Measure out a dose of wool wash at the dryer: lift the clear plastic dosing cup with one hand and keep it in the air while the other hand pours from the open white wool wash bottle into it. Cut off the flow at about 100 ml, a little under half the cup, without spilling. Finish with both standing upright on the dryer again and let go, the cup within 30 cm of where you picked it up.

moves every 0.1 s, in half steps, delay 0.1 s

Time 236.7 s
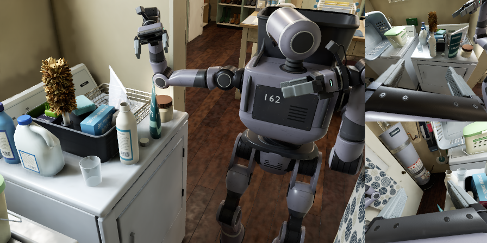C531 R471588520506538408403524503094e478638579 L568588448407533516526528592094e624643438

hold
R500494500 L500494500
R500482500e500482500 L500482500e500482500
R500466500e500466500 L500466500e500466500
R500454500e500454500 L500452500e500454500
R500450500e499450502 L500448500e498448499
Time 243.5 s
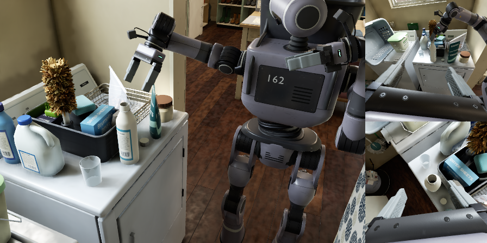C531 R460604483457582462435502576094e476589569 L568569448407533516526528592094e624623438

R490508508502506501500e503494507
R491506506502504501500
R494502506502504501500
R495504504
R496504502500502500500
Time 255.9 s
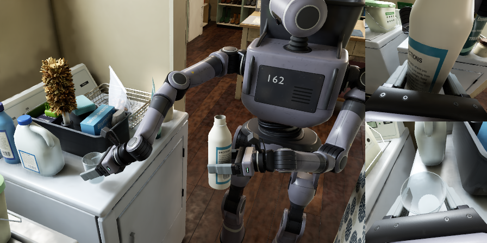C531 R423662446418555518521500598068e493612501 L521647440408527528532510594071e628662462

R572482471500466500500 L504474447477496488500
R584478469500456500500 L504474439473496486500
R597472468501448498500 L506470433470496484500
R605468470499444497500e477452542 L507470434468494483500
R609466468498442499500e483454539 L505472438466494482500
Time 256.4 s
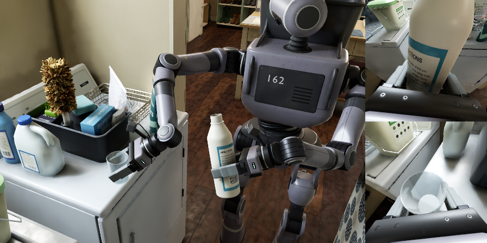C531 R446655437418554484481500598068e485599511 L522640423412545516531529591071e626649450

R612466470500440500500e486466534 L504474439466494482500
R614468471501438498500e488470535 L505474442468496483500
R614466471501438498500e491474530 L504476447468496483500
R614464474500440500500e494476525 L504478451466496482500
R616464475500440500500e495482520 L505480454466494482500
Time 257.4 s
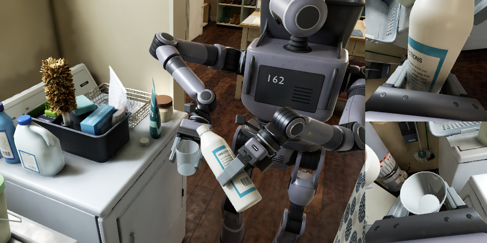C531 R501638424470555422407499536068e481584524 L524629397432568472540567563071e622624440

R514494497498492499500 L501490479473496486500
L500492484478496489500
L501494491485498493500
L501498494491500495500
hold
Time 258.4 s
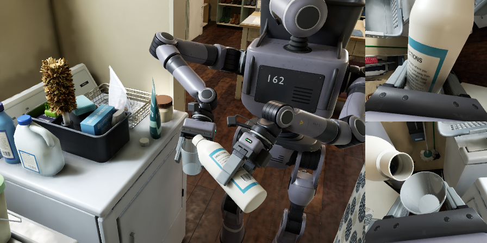C531 R504637424474554420405500531068e481584524 L525626392442567453548575546071e619619440

L502450504472500481500
L501454503475500483500
L500464504482500487500
L500476504488500493500
L501484503493500496500
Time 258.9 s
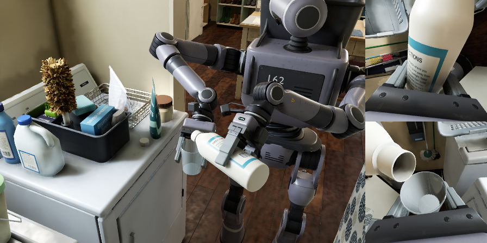C531 R504637424474554420405500531068e481584524 L525615393451563439559575531071e616611441

L500488500495500497500
L500492500
L499496502498500499500
L499496502498500499500
hold
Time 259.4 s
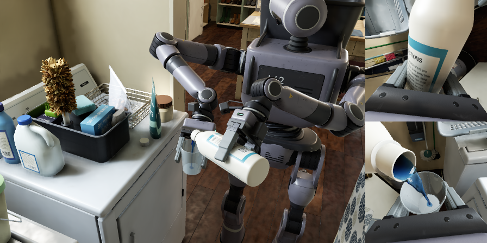C531 R504637424474554420405500531068e481584524 L524613393453561437560575528071e615609442

hold
hold
hold
hold
L502498501
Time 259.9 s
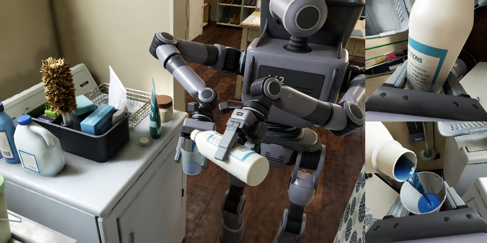C531 R504637424474554420405500531068e481584524 L524612393453561436561575527071e615609442

L502496501500500500500
L500496500498500499500
R500500500500500500505 L499494502
L499494502498500499500e503492499
L501494503497500498500e499488497
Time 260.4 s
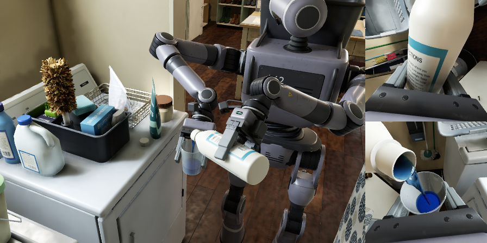C531 R504637424474554420405500531068e481584524 L524612393453561436561575527071e615609442

L502494501
hold
L500498500
hold
hold
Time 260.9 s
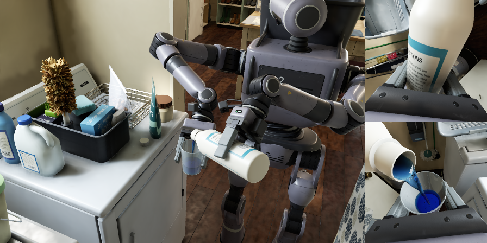C531 R504637424474554420405500531068e481584524 L524611393454560435562574525071e615607442

hold
hold
hold
hold
hold
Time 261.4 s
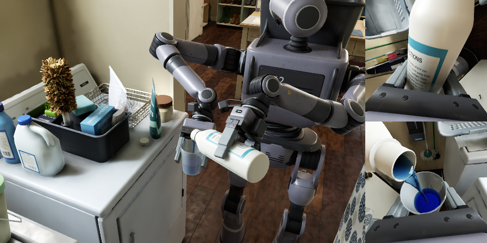C531 R504637424474554420405500531068e481584524 L524611393454560435562574525071e615607442

L500498500498500499500
L500496500
hold
L502500501502500501500
L503514499509500505500
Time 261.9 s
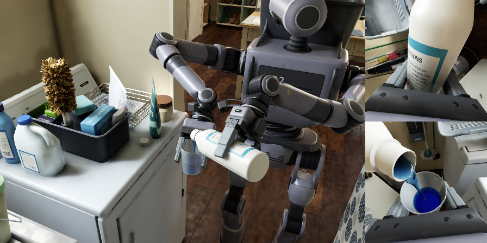C531 R504637424474554420405500531068e481584524 L524611393454560434562574525071e615607442

L502528497519500511500
L501542498526500518500
L502548501530500520500
L501548503528500519500
L498540503525500517500
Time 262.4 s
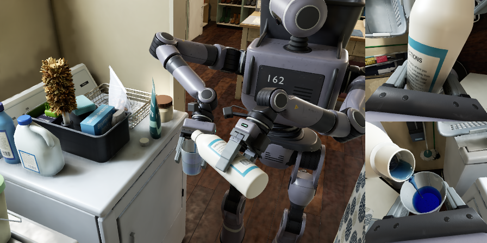C531 R504637424474554420405500531068e481584524 L525620393446566447552575540071e617614440

L498530503519500514500
L498518503513500510500
L498508503
hold
hold
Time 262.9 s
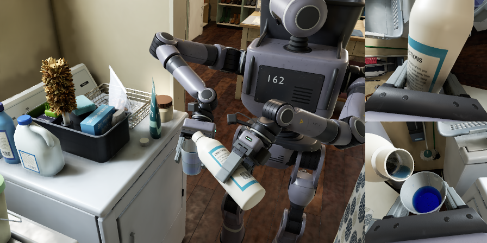C531 R504637424474554420405500531068e481584524 L524626394440567456545574550071e620620440

hold
hold
hold
hold
hold
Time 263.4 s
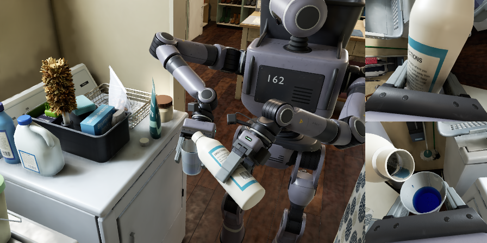C531 R504637424474554420405500531068e481584524 L524626394440567456546574549071e619620440

hold
hold
hold
hold
hold
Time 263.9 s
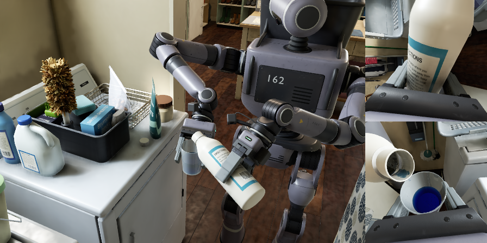C531 R504637424474554420405500531068e481584524 L524626394440567456546574549071e619620440

hold
hold
hold
hold
R491502504500506500500 L502500501503500502500
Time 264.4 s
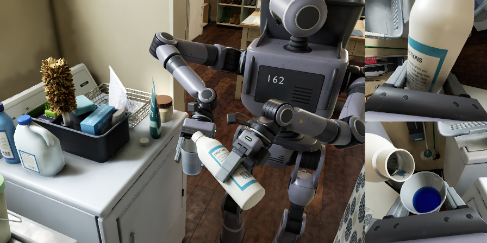C531 R504637424474554420405500531068e481584524 L524626394440567456546574549071e619620440

R478506505500512500500 L502502504510500503500
R455512508500522500500 L502506508516502508500
R433520511500534500500e499508495 L498508515522504511500
R412526517500546500500e502510489 L498510522526504516500
R401530520500552500500e502514485 L499510528532504517500
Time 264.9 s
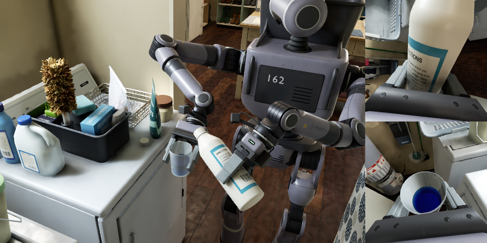C531 R492640426458554427413500550068e480586524 L524628396435568466542570558071e620621440

R397534524502554501500e503522480 L500512531534504518500
R394532524501556503500e506522475 L498512534532504517500
R396532525499556502500e508520475 L497518540532504517500
R396530525500556500500e510522471 L496516545532506517500
R399530528500554500500e511526470 L497518547534506518500
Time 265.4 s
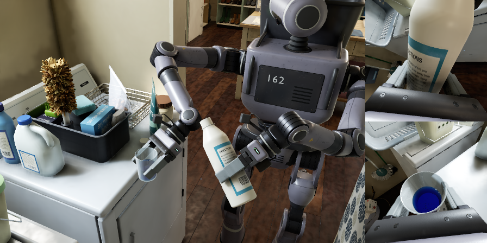C531 R464650432428554457449500586068e481591519 L523632406423563489534555576071e623630441

R401530529500554500500e515530464 L497520552534504518500
R400530530500554500500 L495522555532504517500
R402528530500554500500 L495522558531506519500
R411526530499548502500 L496524556529506518500
R420522528501542503500 L496524553527504514500e510544525
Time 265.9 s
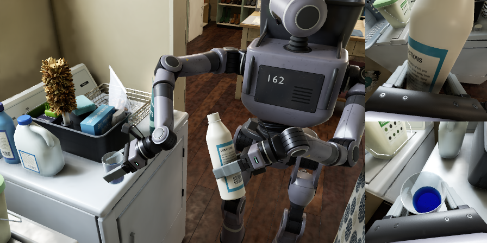C531 R437658440416555498498500600068e486600509 L523637420414549510531535588071e625643446

R426518532500536500500 L495522558527504514500
R433518541500528500500 L497526563530504516500
R446524542500516500500 L496530572532504517500
R463534529500506500500 L494532576532506517500
R479534515 L495532570528506515500
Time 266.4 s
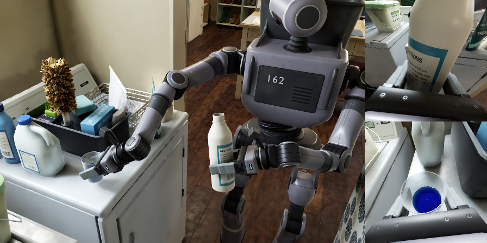C531 R419665450419555520524500597068e491612502 L521645437408531525531514594071e628657457

R490526505 L496528556523504512500
R496514502 L497520543517502510500
R500508500 L499514528512502507500
R501504498500500500520 L501508514
hold
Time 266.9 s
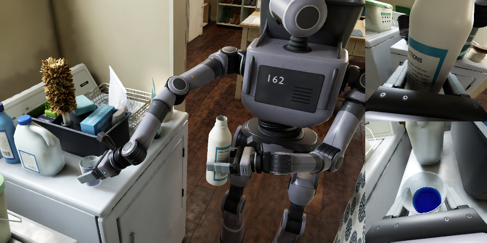C531 R417670452419555520524500597068e493617501 L521651449407517532533500594071e629666469

hold
hold
L500500500
hold
R505496499
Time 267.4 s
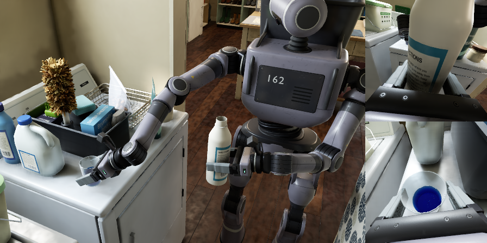C531 R417670451419555520524500597088e493617501 L521651449407517532533500594071e629666469

R514488497
R532472494
R554456488
R568444488501494498500
R574440494502484497500
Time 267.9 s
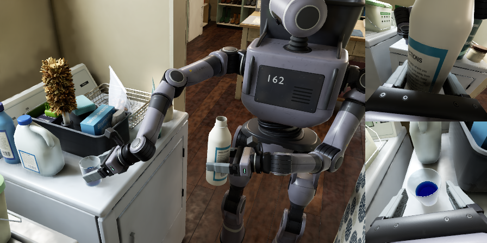C531 R426663449419555520523500597088e490610503 L521651449407517532533500594071e629666469

R574438501503474495500
R578438510507464492500e466428564
R582438515508454491500
R587434518509448489500
R592430518510444487500
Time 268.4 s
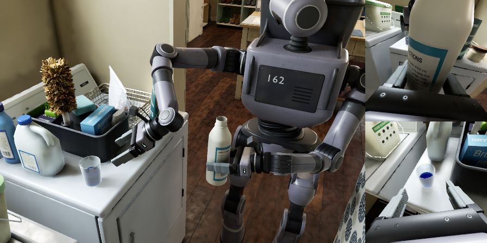C531 R447646451419559495491495599088e481592518 L521651449407517532533500594071e629666469

R597428517510442487500
R601426519510440487500
R602428520510440487500
R603428518510440487500e497476563
R606428515510440487500e501476552
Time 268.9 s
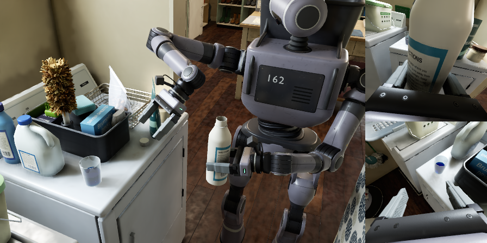C531 R474627456438568461440491579088e476583540 L521651449407517532533500594071e629666469

R610430515510440487500e504480540
R614432513510440487500
R615434507510438487487
R618444499510440487500
R621452489510444487500
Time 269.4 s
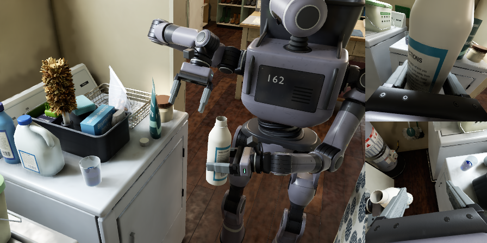C531 R504609459473577443406493535088e477578549 L521651449407517532533500594071e629666469

R609468482509452489500e517470464
R590482475505460491500e517476464
R558496477502474492500e511488470
R529508483502486497500
R511510490
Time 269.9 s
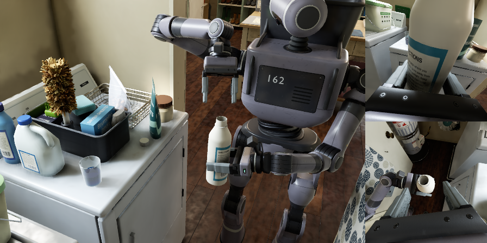C531 R527603454500582443400500500075e481572541 L521651449407517532533500594071e629666469

hold
R501500498
hold
R500500500
hold
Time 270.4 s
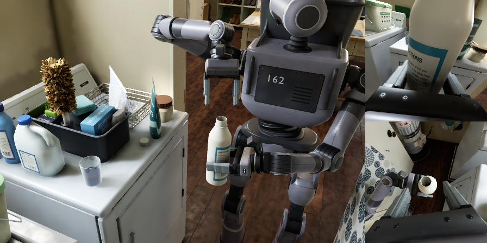C531 R528604453500582443400499499075e482572539 L521651449407517532533500594071e629666469

hold
hold
hold
hold
hold
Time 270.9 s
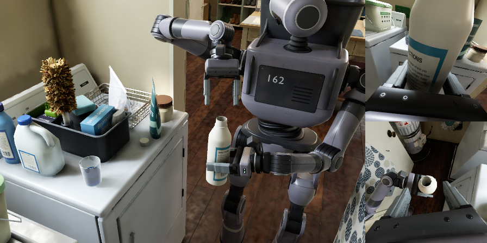C531 R528604453500582443400499499075e481572539 L521651449407517532533500594071e629666469

hold
hold
hold
hold
hold
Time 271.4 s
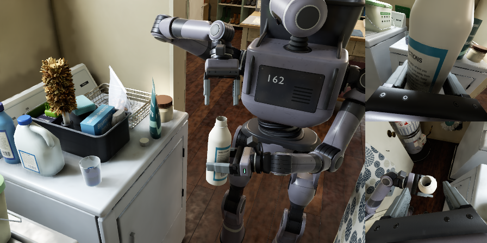C531 R528604453500582443400499499075e481572539 L521651449407517532533500594071e629666469

hold
R500506496
R500516488
R501530479
R499540474
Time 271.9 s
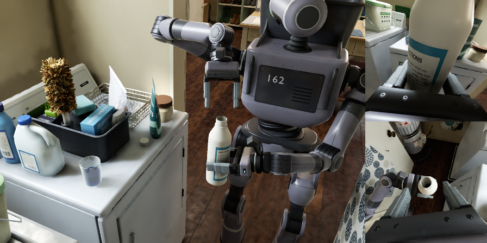C531 R528606452500582443400499499075e481572538 L521651449407517532533500594071e629666469

R501540472
R500534477
R500524484
R501514491
hold
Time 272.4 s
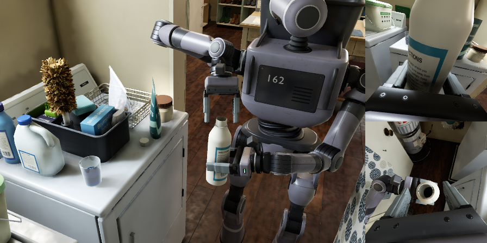C531 R527615446500582443400500499075e481575533 L521651449407517532533500594071e629666469

R501502498
R500500500500500500460
R500500500500500500460
R500498500500500500460
hold
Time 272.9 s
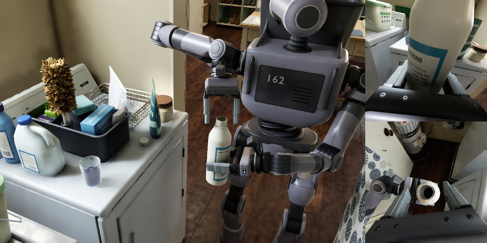C531 R528616445500582443400500499075e482575532 L521651449407517532533500594071e629666469

R500500500500500500462
hold
L500500500500500500524
hold
R500500500500500500493
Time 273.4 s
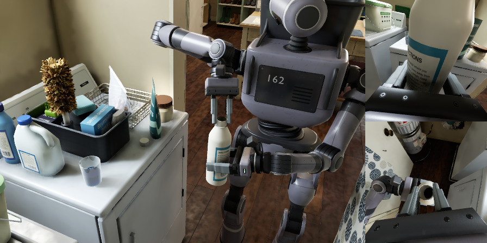C531 R528616445500582443400500499032e482575532 L521651449407518532533500594071e629666469

R500500500500500500504
hold
hold
R499498502 L503500499
R491498504498502499500 L511498497
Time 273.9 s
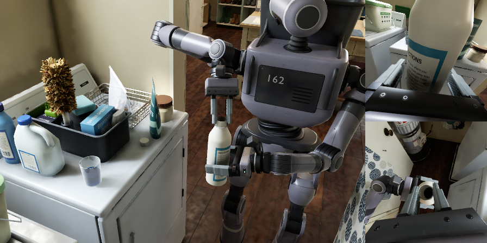C531 R528616445500582443400500499032e482575532 L521651449407517532533500594094e629666469

R478498510498508499500 L523496493
R456498518500516500500 L544492485
R437496527502522501500e486506543 L562490479
R418496535500528500500e483512555 L565488478
R402496541500532500500e481522561 L556488480
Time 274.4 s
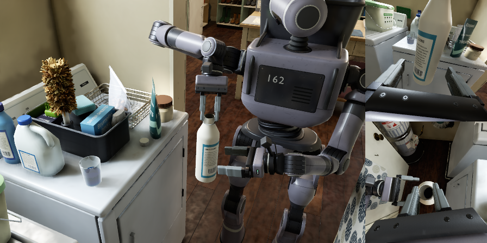C531 R517615450493582443401500512032e479577538 L531649445407518532533500594094e635668468

R394498543500536500500e483526562 L541492487
R394498543500536500500e486528557 L523496493
R396496544500534500500e489530552 L511498497
R395496546500534500500e493528550
R395496546500536500500
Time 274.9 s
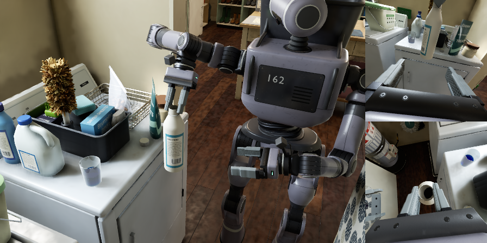C531 R488615462476582448409500543032e475584554 L539648443407517532533500594094e641670467

R396496544500534500500
R396496544499534502500
R398498545499532502500
R404502542500530500500
R416510538502528501500
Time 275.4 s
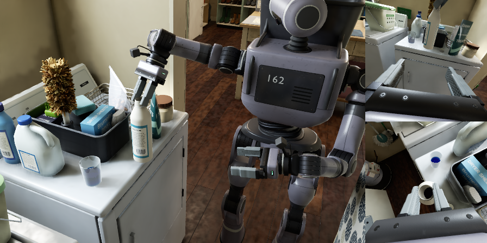C531 R460614474461582458427500568032e474592565 L539648443407517532533500594094e641670467

R442524526502524501500
R467536515500518500500
R486532508500510500500
R495522504500506500500
R500510500
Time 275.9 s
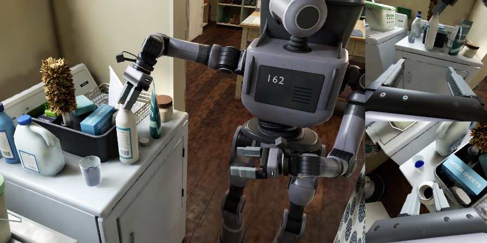C531 R449621480454582466440500580032e474596568 L539648443407518532533500594094e641670467

R501508498500500500540
R501504498500500500540
R502502501500500500540
R500502500500500500535
hold
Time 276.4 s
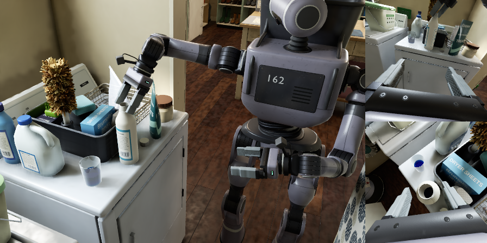C531 R449623479454582466440500580075e474596568 L539648443407517532533500594094e641670467

hold
R502498501500500500519
R507488504
R511474509
R521452515e503486507
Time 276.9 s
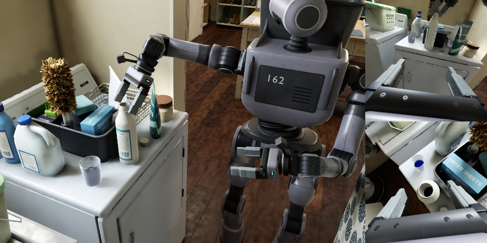C531 R450621480454582466440500580094e474596568 L539648443407517532533500594094e641670467

R530434520
R532430524
R529438522
R519456514
R512472507
